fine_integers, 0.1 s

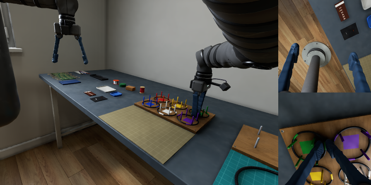R 704 -236 28, 5 -1 -100, -97 23 -5, 6. L 480 338 210, 1 0 -100, 64 -77 0, 124. Camera 58 -290 301, 83 47 -31, 51 -86 8
70437,-23583,2765,-19297,24372,-662,628,48013,33765,20992,29511,10668,74,12400

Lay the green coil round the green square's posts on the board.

70428,-23580,2767,-19299,24375,-658,1400,48018,33752,20988,29511,10669,73,12400
